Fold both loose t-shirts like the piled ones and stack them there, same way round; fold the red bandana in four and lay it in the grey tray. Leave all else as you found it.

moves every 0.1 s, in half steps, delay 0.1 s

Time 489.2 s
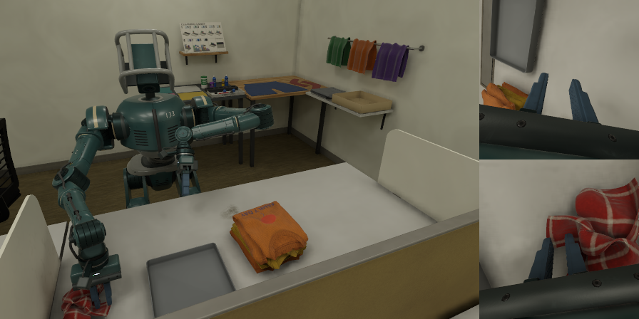C527 R410679376502599486408496461018e366625446 L453648462504578438470561574031e523593512

R492506497
hold
R495506498
hold
hold
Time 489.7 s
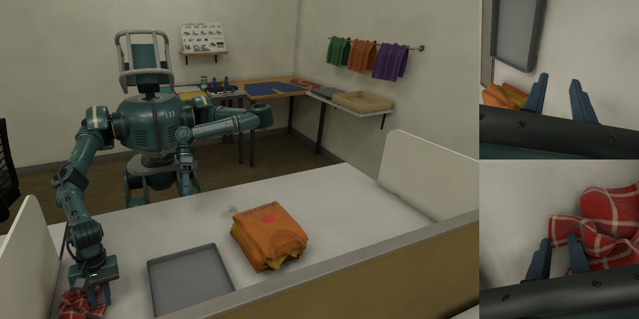C527 R409679375502599485408496461023e366625446 L453648462504578438470561574031e523593512

hold
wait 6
R498506501499500503500
R498506501500500504500
hold
hold
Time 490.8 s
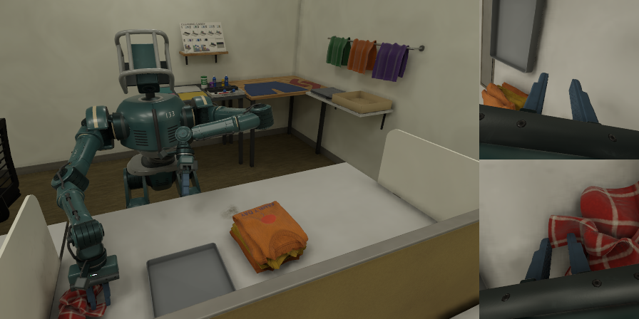C527 R408679375501599485408495461023e366625446 L453648462504578438470561574031e523593512

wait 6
R497508499
R497508499501500502497
R497508499499500503500
R496508500499500503496
R495508498
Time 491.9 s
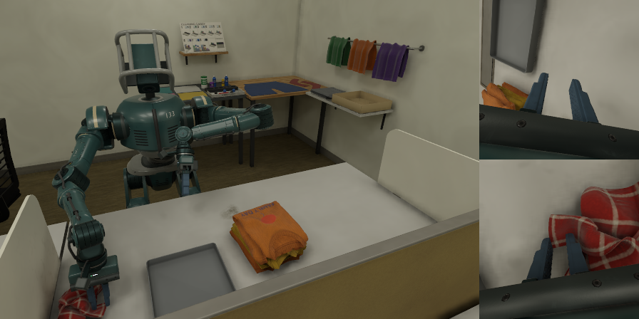C527 R408679375500599485408494460017e367625446 L453648462504578438470561574031e523593512

R495508498499502503497
R495508498
R493506499499500503497
R493508499
R495508498
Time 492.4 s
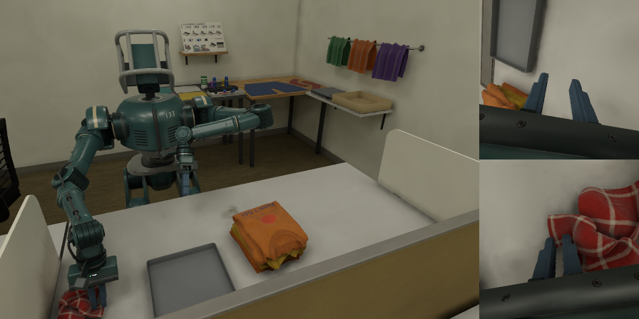C527 R407679375499599484408492461011e366625446 L453648462504578438470561574031e523593512

R496508500501500502500
R497508499
hold
hold
R496508500501500502505
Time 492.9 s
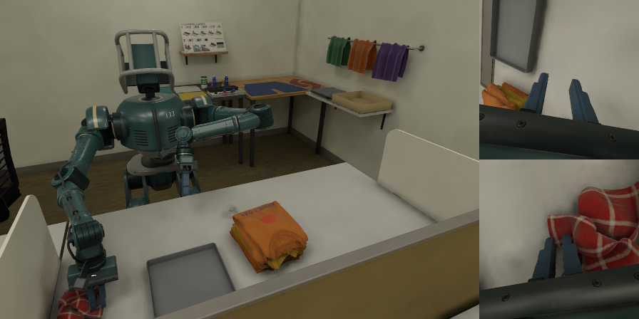C527 R407679375498599484408492461011e366625446 L453648463504578438470561574031e523593512

R493506499501500502510
R493506499
R495508498500500500505
R492506497
R492506497500500500506
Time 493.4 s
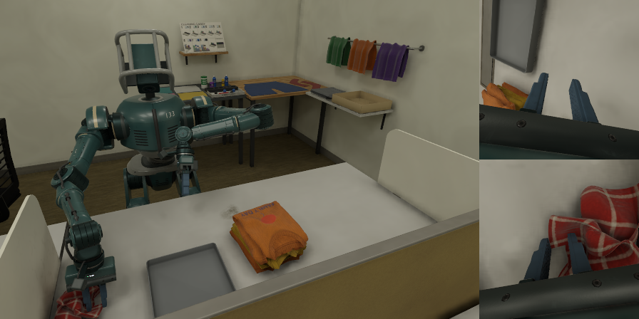C527 R406679374498599484408492461025e366624446 L453648462504578438470561574031e523593512

R492506497
R495508498
R493506499
R493506499
hold
